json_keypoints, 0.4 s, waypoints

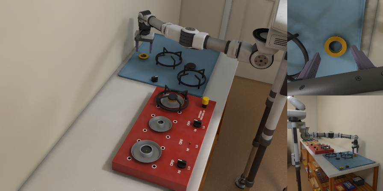R 907 -211 59, 0 -1 -100, 98 17 0, 72. Base. Camera 280 1518 1164, 26 -74 -62, -93 -36 4
{"arm": {"points": [907.5, -210.3, 179.2, 861.7, -218.9, 59.4, 952.4, -202.9, 59.1]}, "base": [0.0, 0.0, 0.000]}

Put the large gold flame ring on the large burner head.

{"arm": {"points": [907.8, -209.1, 141.7, 862.8, -218.1, 21.6, 953.5, -202.0, 21.8]}, "base": [0.1, 0.0, 0.000]}
